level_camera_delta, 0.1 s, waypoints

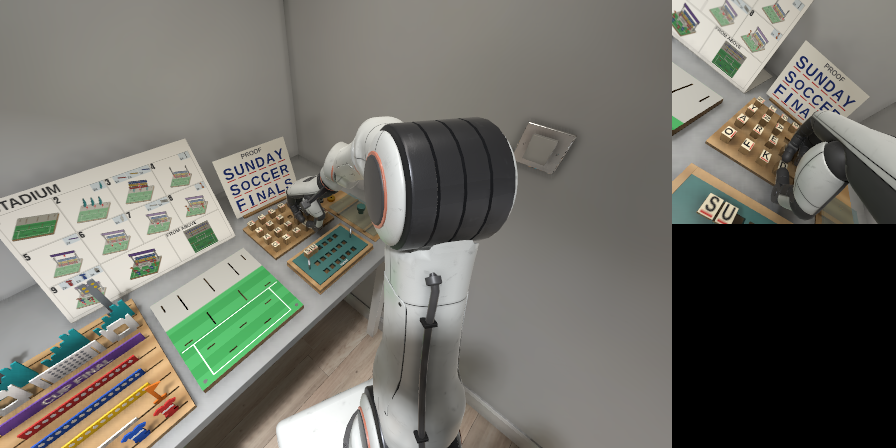R -88 611 626, 0 100 0, -72 0 70, 1, tips 24 50 155, 26 83 157, 9 61 105, -14 57 93, -30 55 85. Camera 637, 0 70 72, 100 0 0

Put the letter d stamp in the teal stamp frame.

R500499500499500500499t501505497i501495497m500499494r500500495l501501495
